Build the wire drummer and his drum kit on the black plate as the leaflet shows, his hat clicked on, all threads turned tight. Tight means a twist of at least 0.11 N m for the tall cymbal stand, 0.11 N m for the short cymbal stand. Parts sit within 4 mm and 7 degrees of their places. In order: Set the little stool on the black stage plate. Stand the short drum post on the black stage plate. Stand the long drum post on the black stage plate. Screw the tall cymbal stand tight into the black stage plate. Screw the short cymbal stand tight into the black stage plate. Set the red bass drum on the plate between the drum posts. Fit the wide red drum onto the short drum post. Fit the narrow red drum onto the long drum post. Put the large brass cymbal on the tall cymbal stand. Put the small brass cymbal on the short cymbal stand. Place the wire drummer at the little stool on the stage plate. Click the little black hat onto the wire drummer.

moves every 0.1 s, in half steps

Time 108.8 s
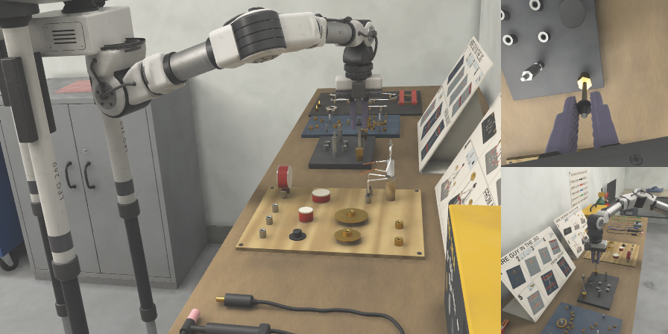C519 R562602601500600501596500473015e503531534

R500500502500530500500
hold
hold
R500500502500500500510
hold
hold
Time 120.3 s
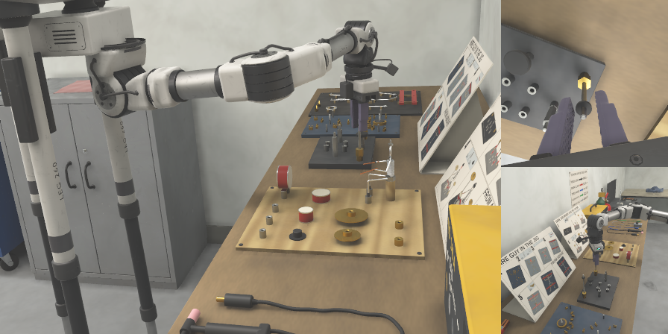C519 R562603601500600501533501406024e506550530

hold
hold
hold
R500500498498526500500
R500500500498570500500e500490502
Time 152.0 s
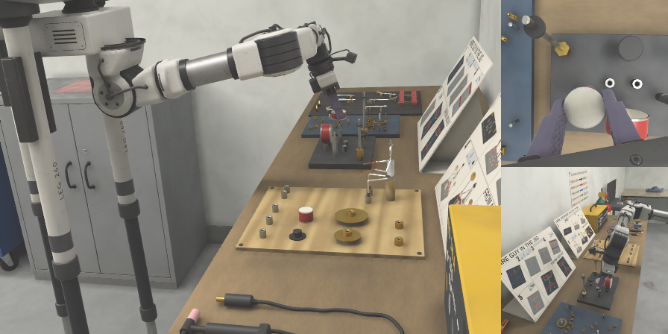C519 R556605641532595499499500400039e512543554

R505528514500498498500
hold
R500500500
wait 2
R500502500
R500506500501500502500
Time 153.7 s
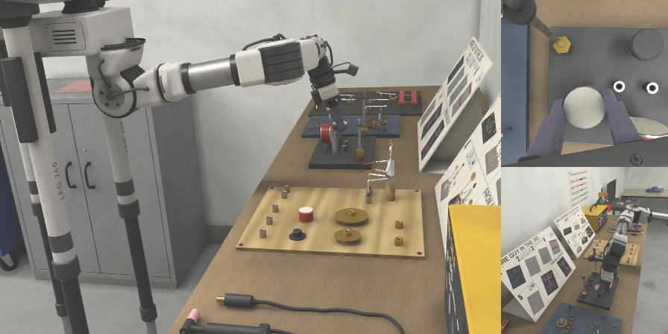C519 R556612641531595501500501400039e513548555

hold
R500502500500500500515
hold
hold
hold
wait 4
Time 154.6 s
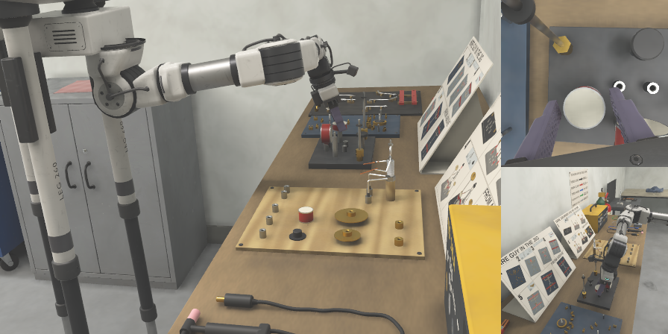C519 R556613641531595501500501400054e513548555

R499474498
R496450491500502500500e494470490
R486440457500506500500e485458459
R477454420500508500500
R471474392500510500500
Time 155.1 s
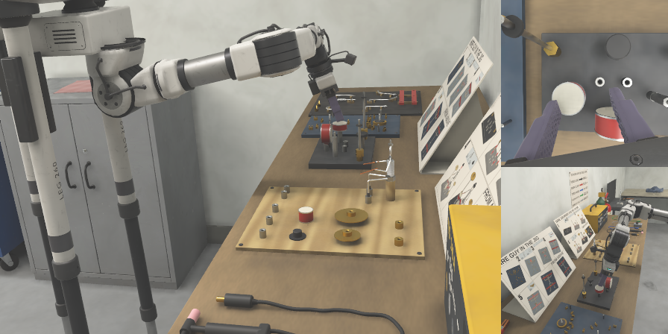C519 R554603634532595500497501400054e511542547

R467490383500512502500e460486393
R466500380500512502500e453490391
R465504382500512502500e447492396
R465506382500510502500e441498399
R466506380500510502500e432498401
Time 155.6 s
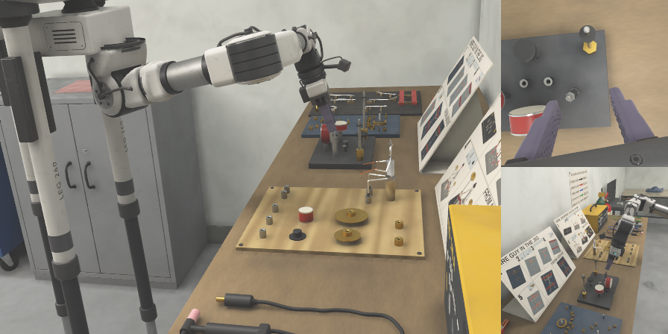C519 R545602604531595497488501401054e498539521

R466506380500512500500e425498405
R465506382500512500500e419502410
R465506382500512502500e414506415
R465508382500510502500e406506421
R468506381500512502500e400502428
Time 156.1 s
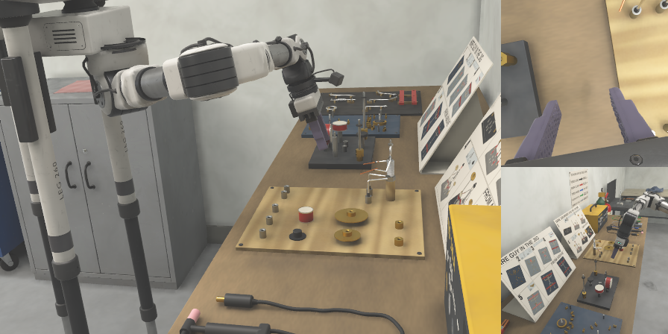C519 R536604575530595495478501402054e477540498

R465506382500512502500e397506435
R465504382500512500500e391506442
R465506382500510500500e387508449
R465506382500510500500e386508460
R465510384500510502500e389514466
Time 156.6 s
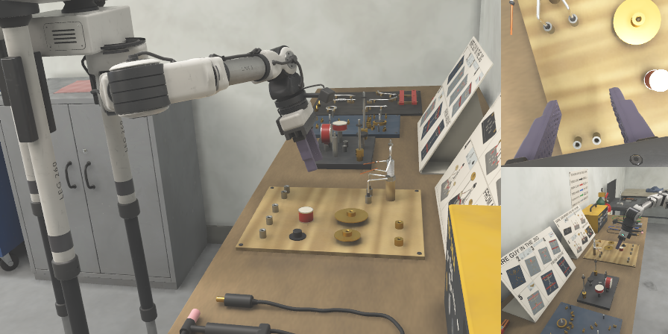C519 R527605545529595492469502405054e449542484

R466520387498512501500e397518475
R471532394498512500500e411520484
R479544425500508500500
R488546458500506500500
R496532484
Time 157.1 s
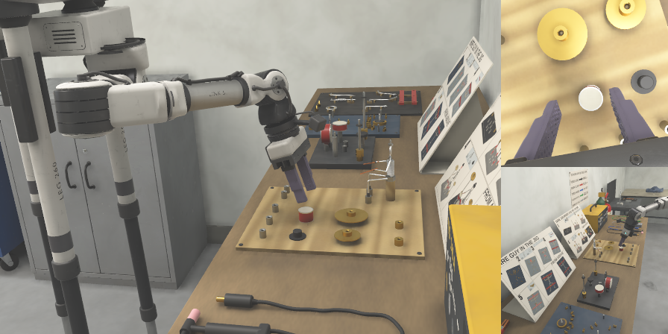C519 R521613524528595490462501408054e430548480

hold
hold
hold
R498522501
R498542501
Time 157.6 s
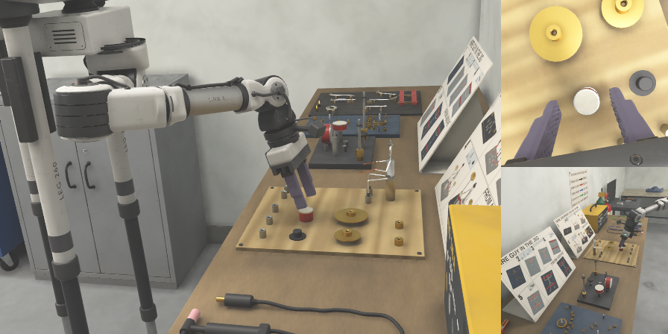C519 R521616523529595489461501408054e430549480

R498548501
R500536500
R500520500
hold
hold
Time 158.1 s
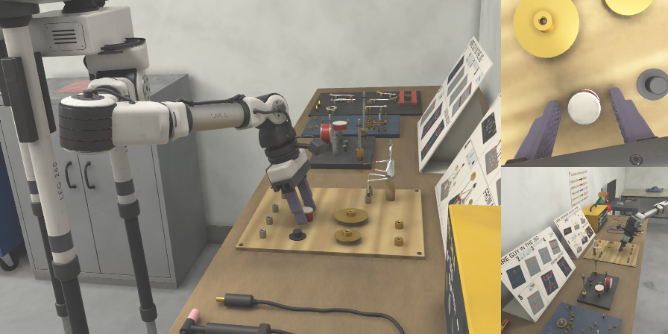C519 R520624523529595489461501408054e430554480

R500500500500500500460
R500500500500500500460
R500500500500500500460
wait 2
R500500500500500500460
R500500500500500500470
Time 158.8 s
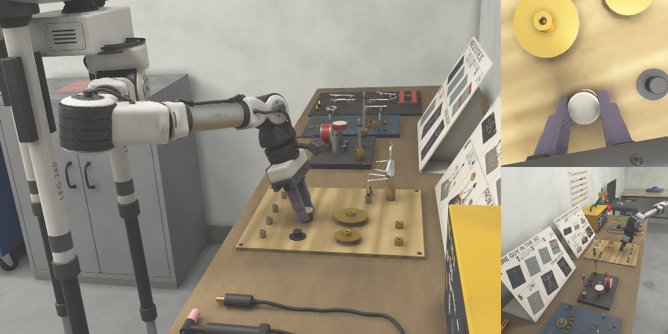C519 R520624523529595489461501408029e430554480

hold
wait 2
R502478507500498500500
R506458518500496500500
R515446547500492502500e538464505
R523450576500488502500e567466512
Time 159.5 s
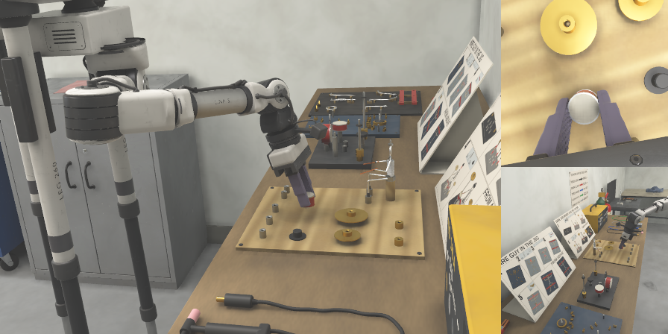C519 R522616529528595490465501406029e433550480

R531458598500486500500e586470517
R534466605500488500500e599484524
R533472607500488500500e602486529
R533478609500486500500e604488538
R533480609500486500500e601486543
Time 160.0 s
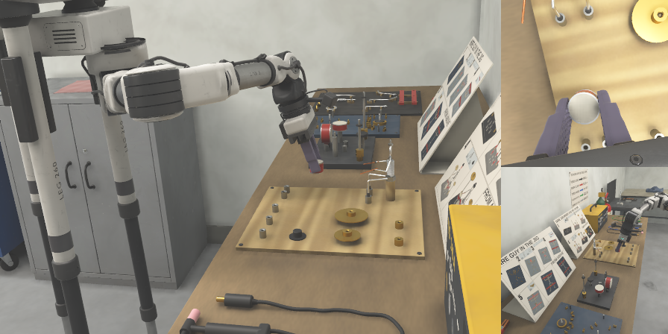C519 R531608556529595493476500403029e457544487

R535478610502486500500e599488551
R533478607502488500500e595486558
R533478607500488498500
R533478609500486498500
R533478609500486498500
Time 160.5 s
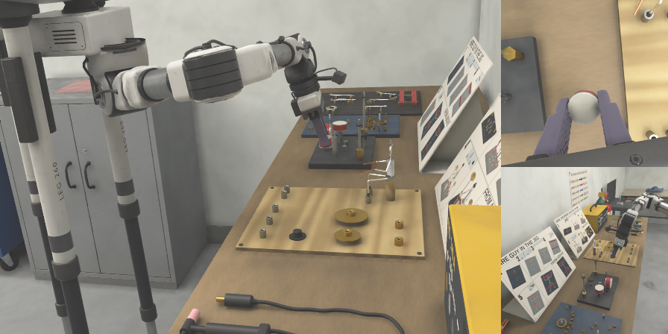C519 R539603583530595497487501401029e482541502

R533478607500486500500e577490579
R533480607500486500500e571490581
R533486607500486498500e564492584
R531494600500488498500e556502580
R523512574500492498500e541508560
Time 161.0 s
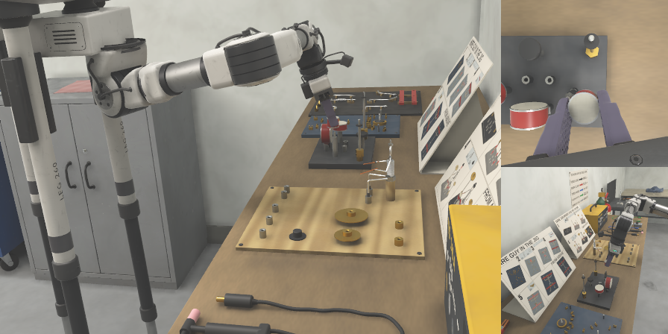C519 R548599609530595500498500400029e499540522

R514526545500494500500e524514535
R506524518e509508513
Re503508503
hold
hold
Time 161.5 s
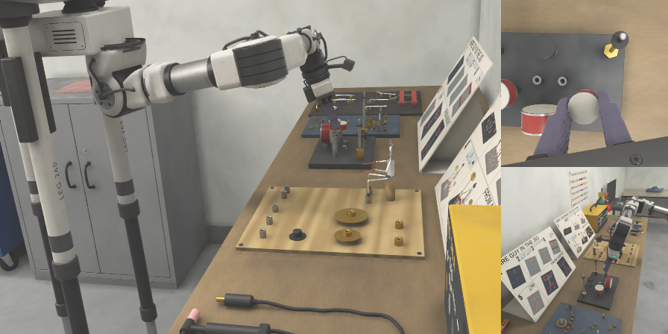C519 R549603612530595500500500400029e503542527

hold
R498502500
R498506500
R498508500
R500510500
R500510500
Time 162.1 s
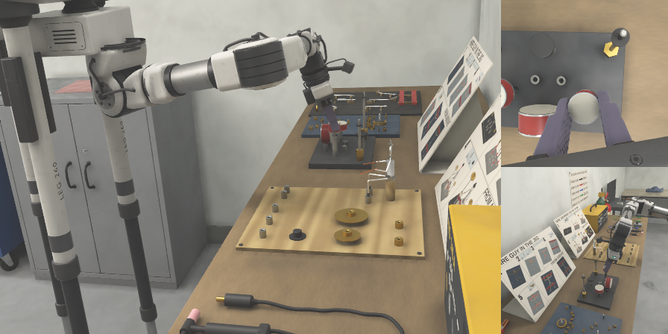C519 R548605612530595500500500400029e503543527

R500510500
R500510500
R500510500
R500510500
R500510500
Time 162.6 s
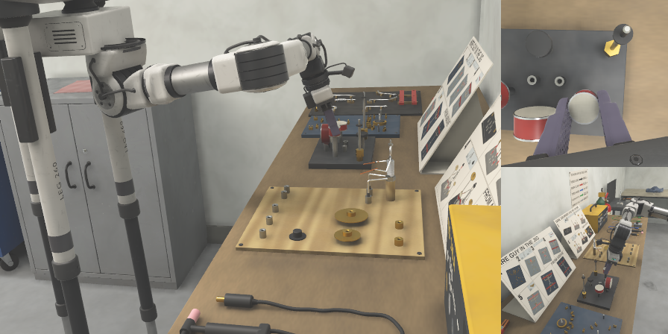C519 R548608612530595500500500400029e503544527

R500508500
hold
R500502500
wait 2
R500502500502500500515
hold
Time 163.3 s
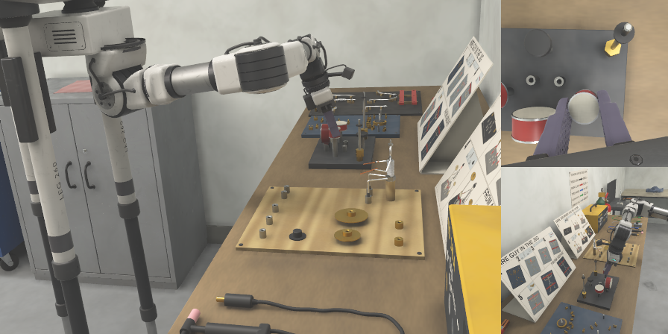C519 R548608612530595500500501400029e503545527

hold
hold
hold
hold
hold
hold
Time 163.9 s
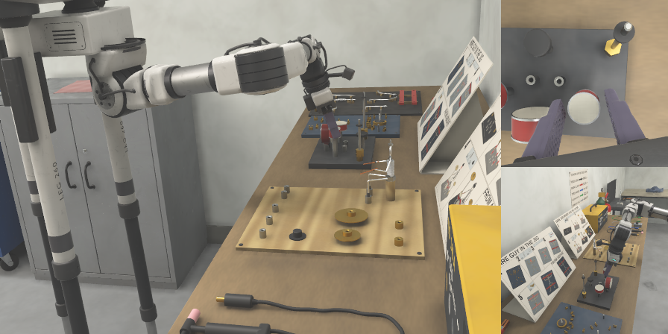C519 R548609612530595501500501400044e503545527

R500476500500500500492e496480499
R499452496
R498438467
R498444434
R497460403498500500500e445482424
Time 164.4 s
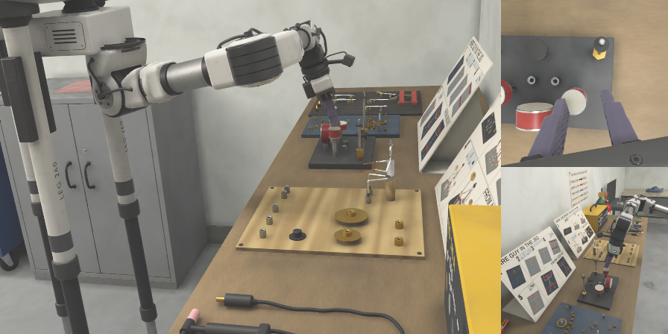C519 R548598606531595501500501400036e499540521

R496478392e436490418
R495494386499502498500e430502417
R495500386e425506420
R494502383e422510425
R496500384e420514431
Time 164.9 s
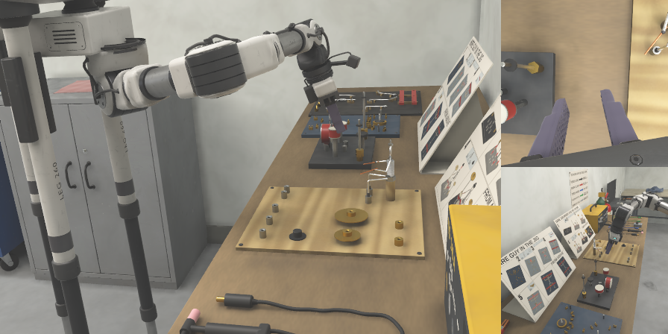C519 R547596578532595500499500400036e481540501

R496500384e420514439
R496502384500502498500e418512447
R496502384e417516451
R496502384e420516458
R495504386e424514465
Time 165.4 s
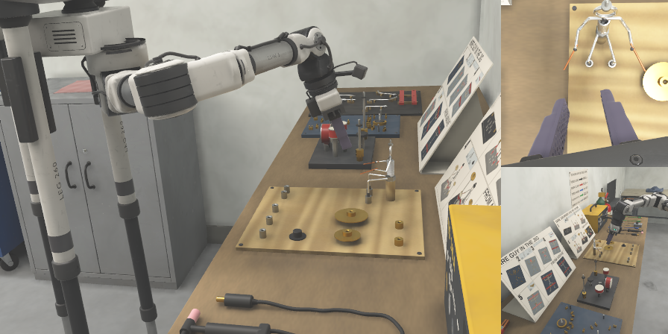C519 R545596549533594500499501400036e460544488

R495510386499502498500e427518470
R494524389e436526476
R494544398e443534480
R497570421e458542486
R500584442
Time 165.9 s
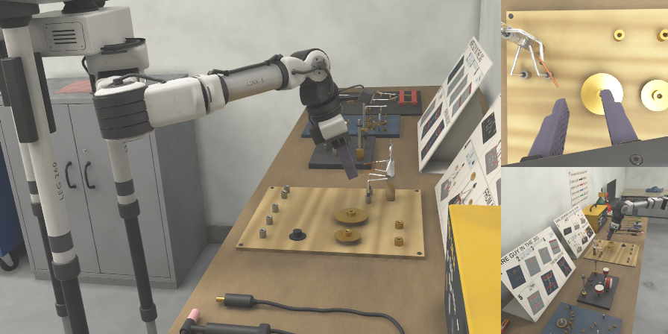C519 R544604523534594499498500400036e445551482

R499580469
R499562487499502498500
R499534498
R500514500
hold
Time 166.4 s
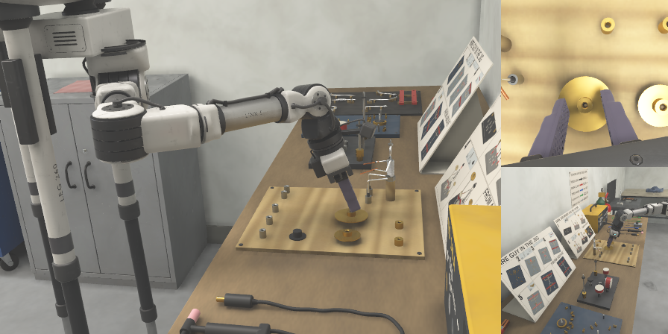C519 R544617519535594499497500400036e442559481

hold
R500498500
hold
hold
R500498500
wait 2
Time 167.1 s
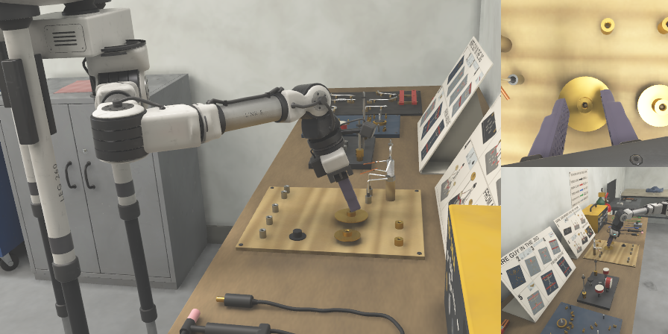C519 R544617519535594499497500400036e443559481

hold
R498510501
R497520503500498500500
R497524503
R500520502
R500512500
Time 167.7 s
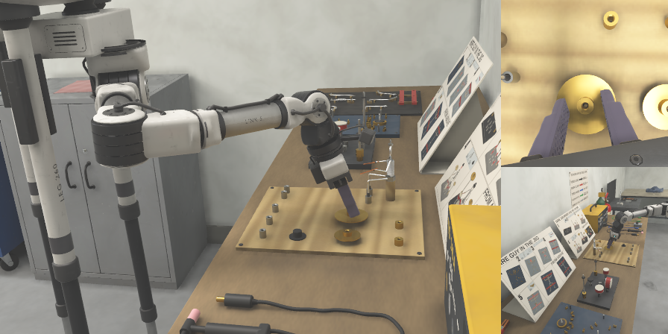C519 R544621520535594499498500400036e442561481

hold
hold
R500500500500500500464
hold
hold
hold
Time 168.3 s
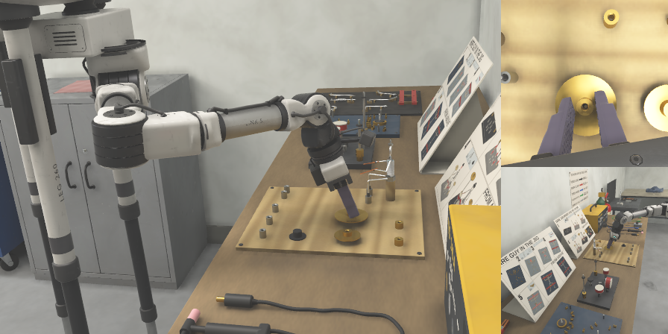C519 R544621520535594499498500400017e442561481

hold
hold
hold
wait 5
R500480500
R500454502
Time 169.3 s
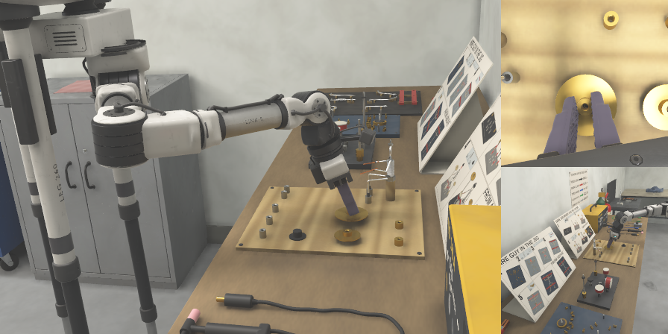C519 R544619519535594499498500400016e442561481

R501422504e504452501
R503402513e509440504
R507394531e522436510
R511404554e537448515
R520418579e556450522
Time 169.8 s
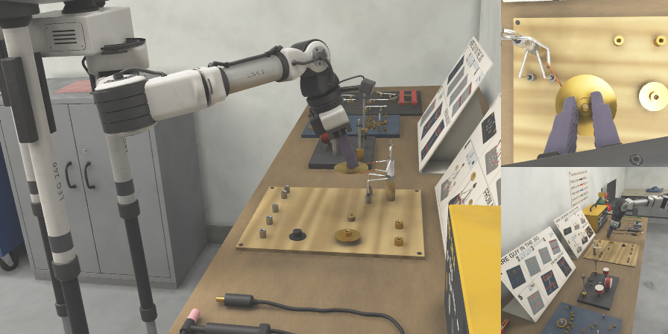C519 R546596527535594499498499400016e446548483

R524442596e569460527
R527464608e580470534
R528478612e583474539
R529486614e585478546
R529488616e586480552
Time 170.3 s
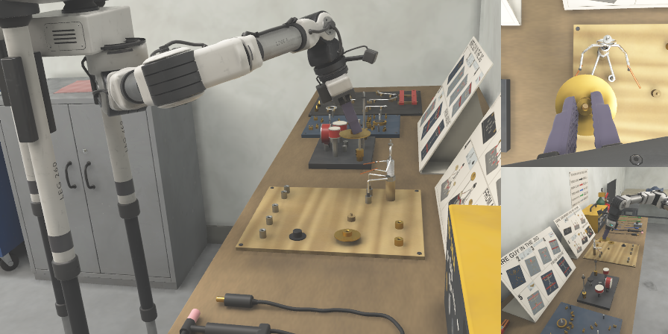C519 R553588554534594499498499400016e466540491

R529490616e585482558
R527490616e581480563
R527490616e578486567
R527488614e576486574
R527488614e571486579
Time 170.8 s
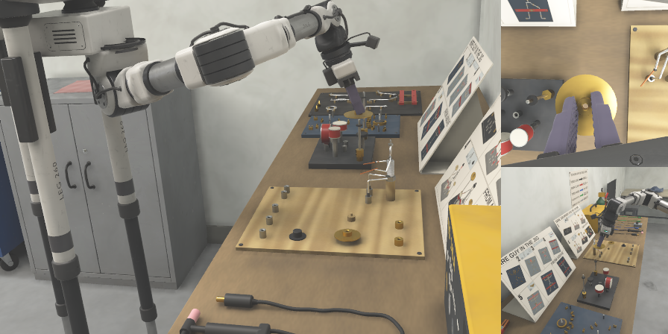C519 R560585583534594499498499400016e487535508

R527488616e567484587
R527488616e562490590
R529488616502500499500e557494592
R529490614e552496597
R527488616e547496602
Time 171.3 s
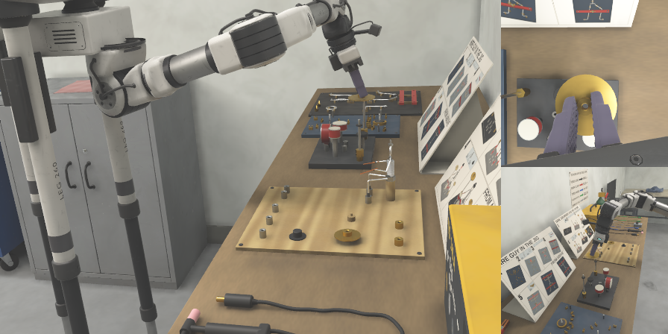C519 R567583612534594499497500400016e502533531

R527488616e542498607
R527490616e535500610
R527496614e528504612
R525504607e521510606
R518520579
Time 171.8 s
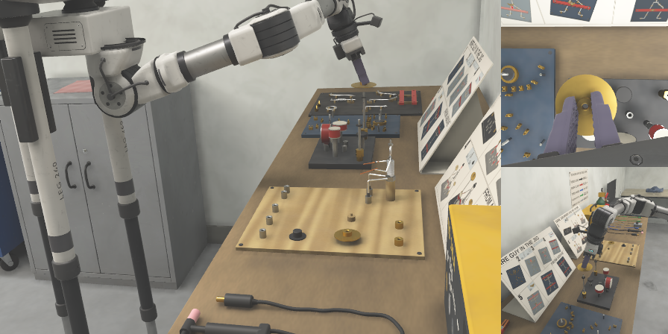C519 R574582640534594499497500400016e511533559

R511532546
R506526516
R503510505
hold
hold
R500502500
